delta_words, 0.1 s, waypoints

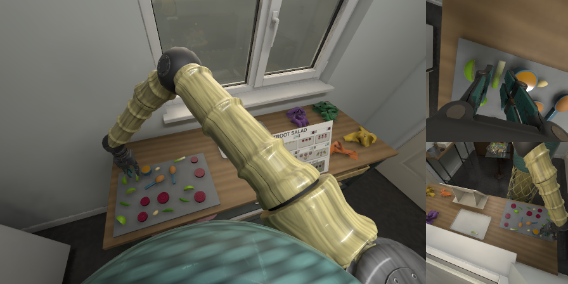R -427 754 467, 1 100 0, 95 -1 31, 26. Base. Head -15 48. Camera 815, 0 74 67, 100 0 0

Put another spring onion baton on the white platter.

R down 14 tipaway 0 B500500500 E502499
